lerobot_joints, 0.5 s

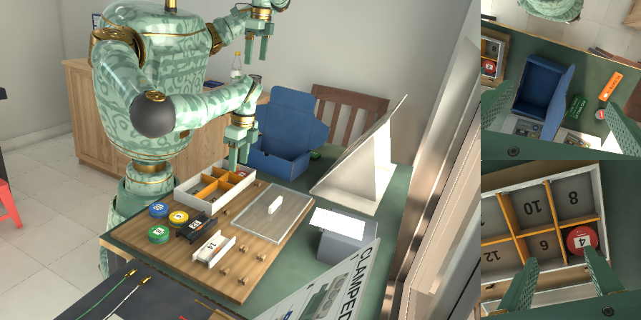R joints 85 36 -84 117 115 -113 122, 420 -119 84, 0 0 -100, 7 100 0, 54. L joints 141 40 -93 125 -88 112 -132, 330 139 336, 0 0 -100, 0 100 0, 110. Torso joints 274. Camera 765 -920 519, -35 83 -44, 90 43 10
{"right_j1.pos": 84.9, "right_j2.pos": 35.7, "right_j3.pos": -84.3, "right_j4.pos": 117.4, "right_j5.pos": 114.6, "right_j6.pos": -113.2, "right_j7.pos": 121.9, "right_grip.pos": 50, "left_j1.pos": 140.7, "left_j2.pos": 40.4, "left_j3.pos": -92.9, "left_j4.pos": 125.0, "left_j5.pos": -87.8, "left_j6.pos": 111.8, "left_j7.pos": -132.1, "left_grip.pos": 100, "t1.pos": 274.4}

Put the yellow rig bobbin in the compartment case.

{"right_j1.pos": 80.0, "right_j2.pos": 57.9, "right_j3.pos": -78.5, "right_j4.pos": 125.7, "right_j5.pos": 114.8, "right_j6.pos": -111.8, "right_j7.pos": 107.1, "right_grip.pos": 52, "left_j1.pos": 140.6, "left_j2.pos": 40.4, "left_j3.pos": -93.0, "left_j4.pos": 125.1, "left_j5.pos": -87.8, "left_j6.pos": 111.8, "left_j7.pos": -132.1, "left_grip.pos": 100, "t1.pos": 274.9}
